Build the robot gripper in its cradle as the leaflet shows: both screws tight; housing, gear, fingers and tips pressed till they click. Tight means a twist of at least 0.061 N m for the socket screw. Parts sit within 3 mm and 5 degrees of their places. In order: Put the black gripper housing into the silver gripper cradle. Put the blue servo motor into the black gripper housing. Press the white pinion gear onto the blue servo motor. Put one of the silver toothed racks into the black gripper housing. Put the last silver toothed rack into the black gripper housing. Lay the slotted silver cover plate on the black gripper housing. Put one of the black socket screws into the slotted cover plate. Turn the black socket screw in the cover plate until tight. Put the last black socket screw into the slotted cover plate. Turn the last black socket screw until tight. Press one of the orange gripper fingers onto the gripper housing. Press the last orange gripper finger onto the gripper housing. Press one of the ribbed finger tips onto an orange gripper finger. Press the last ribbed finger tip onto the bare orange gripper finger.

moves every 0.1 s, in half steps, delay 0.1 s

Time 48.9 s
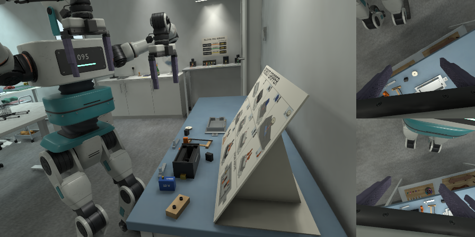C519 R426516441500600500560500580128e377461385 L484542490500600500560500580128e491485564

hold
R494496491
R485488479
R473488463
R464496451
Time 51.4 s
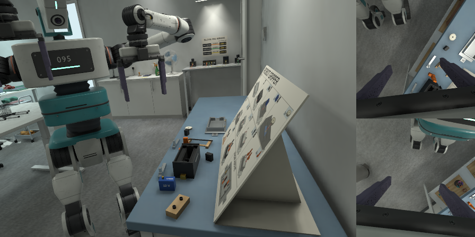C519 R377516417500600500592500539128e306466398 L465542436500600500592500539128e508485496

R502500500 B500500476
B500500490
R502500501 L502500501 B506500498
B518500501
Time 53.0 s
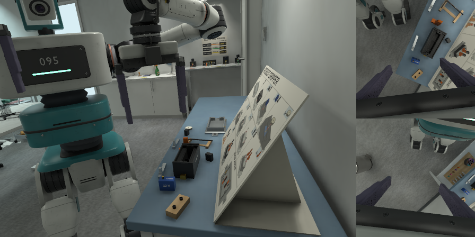C519 R394516361500600500594500535128e322466347 L483542376500600500594500535128e528485436

B499500510
B499500524
B500500539
L504502499 B501500551
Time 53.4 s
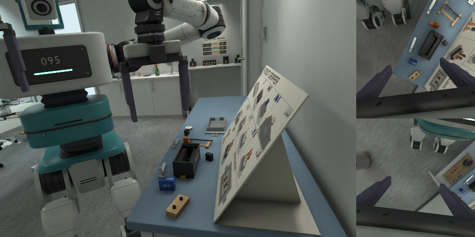C519 R398516362500600500592500540128e325465343 L486542381500600500592500539128e529485440

L502500501 B501500560
B501500566
R502500500 L500500502 B500500570
B500500571
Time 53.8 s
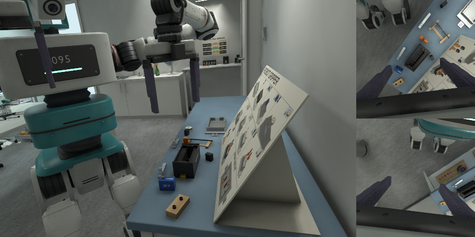C519 R413516363500600500583500556128e344465332 L496542400500600500583500556128e527486464

B500500570
B500500565
B500500556
B500500546
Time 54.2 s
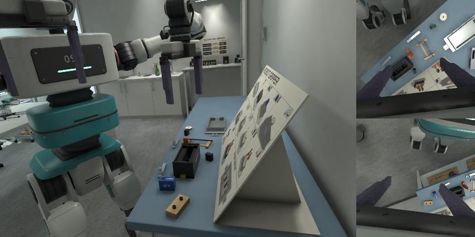C519 R429516369500600500569500572128e369465324 L503542422500600500569500572128e519486492

B500500534
L500500498 B500500520
R498500499
L499500496
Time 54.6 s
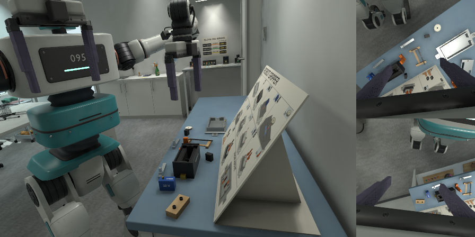C519 R435516372500600500562500578128e382465322 L504542432500600500563500578128e513486505

hold
hold
hold
L496494474500512500460
